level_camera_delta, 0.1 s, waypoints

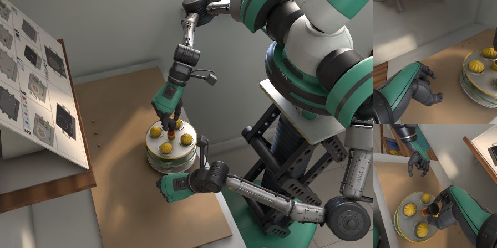R -44 961 809, 0 100 1, -57 1 -82, 22, tips 15 21 124, 15 72 126, 6 44 62, -10 41 56, -22 40 52. L -38 1040 630, -7 91 42, 99 0 15, 28, tips 15 -17 124, 15 -76 125, 6 -44 74, -10 -40 66, -21 -39 59. Base. Camera 1152, 0 77 64, 100 0 0

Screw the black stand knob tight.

R498499500498467500502t500498500i500501500m500500501r500500501l501500500 L499500500500500500499t500500500m499500500r500500500l501500499 B500500500
